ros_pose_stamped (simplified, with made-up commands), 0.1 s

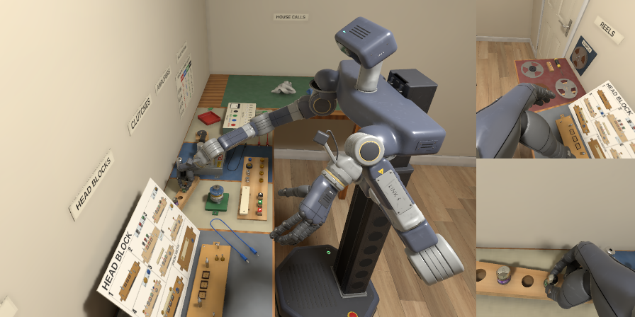R 658 -145 55, 18 21 -96, 77 -64 0, 5, tips 15 31 124, 17 60 125, 7 43 71, -9 40 63, -21 39 57. L 376 395 418, 67 -37 -65, -28 -93 24, 96, tips 15 12 123, 21 -106 124, 4 -106 125, -13 -107 122, -28 -104 102. Base. Camera 514 922 972, -7 -80 -59, -100 9 -1
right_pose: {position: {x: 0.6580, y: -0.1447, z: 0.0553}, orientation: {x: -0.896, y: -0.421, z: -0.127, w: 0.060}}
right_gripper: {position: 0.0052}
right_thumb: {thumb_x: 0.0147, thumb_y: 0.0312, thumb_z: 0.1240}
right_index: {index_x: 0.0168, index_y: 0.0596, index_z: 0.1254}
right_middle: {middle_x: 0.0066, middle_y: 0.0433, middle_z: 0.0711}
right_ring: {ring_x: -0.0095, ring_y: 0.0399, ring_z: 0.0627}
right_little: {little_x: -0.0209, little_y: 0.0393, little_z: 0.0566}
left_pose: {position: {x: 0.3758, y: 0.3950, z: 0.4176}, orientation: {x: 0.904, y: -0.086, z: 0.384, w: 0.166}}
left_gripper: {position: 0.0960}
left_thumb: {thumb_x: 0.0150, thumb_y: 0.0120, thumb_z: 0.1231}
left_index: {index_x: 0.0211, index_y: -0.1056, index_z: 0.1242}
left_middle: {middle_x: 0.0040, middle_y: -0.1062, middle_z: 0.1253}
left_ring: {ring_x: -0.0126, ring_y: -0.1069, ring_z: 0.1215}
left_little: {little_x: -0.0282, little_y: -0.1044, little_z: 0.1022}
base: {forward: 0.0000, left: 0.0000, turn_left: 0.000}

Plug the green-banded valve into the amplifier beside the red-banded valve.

right_pose: {position: {x: 0.6558, y: -0.1487, z: 0.0829}, orientation: {x: -0.896, y: -0.422, z: -0.127, w: 0.060}}
right_gripper: {position: 0.0000}
right_thumb: {thumb_x: 0.0191, thumb_y: 0.0635, thumb_z: 0.1102}
right_index: {index_x: 0.0216, index_y: 0.0286, index_z: 0.1096}
right_middle: {middle_x: 0.0066, middle_y: 0.0433, middle_z: 0.0689}
right_ring: {ring_x: -0.0095, ring_y: 0.0402, ring_z: 0.0604}
right_little: {little_x: -0.0205, little_y: 0.0398, little_z: 0.0547}
left_pose: {position: {x: 0.3756, y: 0.3951, z: 0.4177}, orientation: {x: 0.904, y: -0.086, z: 0.384, w: 0.166}}
base: {forward: -0.0001, left: 0.0000, turn_left: 0.000}
